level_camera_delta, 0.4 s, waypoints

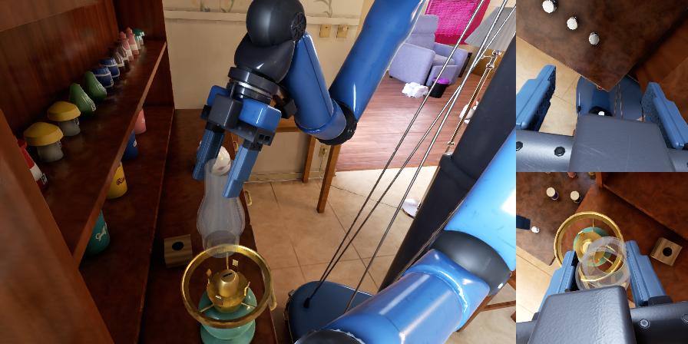R -45 244 330, -31 88 -35, -79 -4 61, 50. L 74 483 88, 0 100 0, -58 0 81, 94. Base. Camera 586, 3 57 82, 100 -6 0

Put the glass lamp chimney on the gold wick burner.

R512522459497498497491 L500500500 B500500500
